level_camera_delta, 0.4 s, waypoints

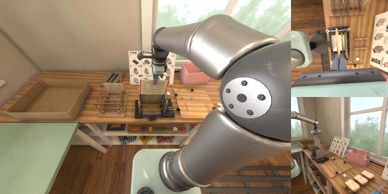R 52 370 419, -7 100 0, -4 0 100, 2. Base. Camera 1481, 0 77 64, 100 0 0

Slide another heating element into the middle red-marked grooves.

R495599501500500494498 B500500500
